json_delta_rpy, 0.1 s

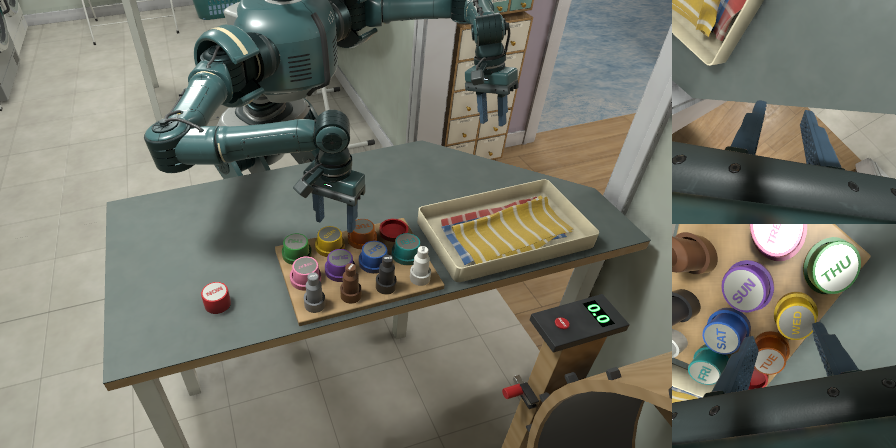R 459 -314 98, 1 0 -100, -97 -23 -1, 61. L 544 159 144, 24 -1 -97, -97 5 -25, 39. Base. Camera 1006 -916 822, -50 55 -67, 75 66 -2

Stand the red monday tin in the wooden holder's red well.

{"right": {"position": {"x": -5.7, "y": -16.5, "z": 0.6}, "rotation": {"roll": -0.2, "pitch": 0.2, "yaw": 0.0}}}
